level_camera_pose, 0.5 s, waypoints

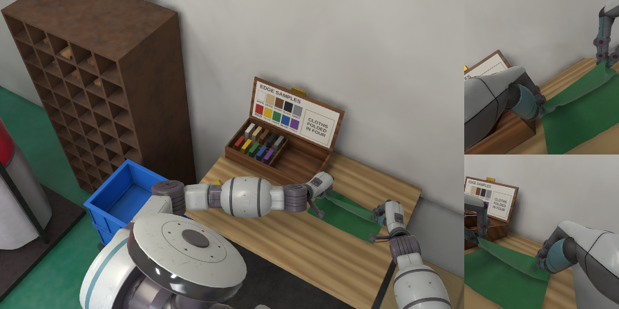R 533 1445 919, -17 83 53, 37 -45 82, 0, tips 20 48 154, 31 60 154, 7 61 154. L 354 1454 1022, 28 92 28, -56 39 -72, 0, tips 17 -49 153, 31 -58 153, 4 -62 155. Base. Camera 1524, 0 77 64, 100 1 0
R633861480483583553537455582000t500500500i500500500m500500500 L588864506528592528444539428000t500500500i500500500m500500500 B500500500

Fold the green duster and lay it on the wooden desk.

R629866474486580558535449579000t506535485i497479490m500490494 L585869500531589533445546430000t509468486i497518491m502512494
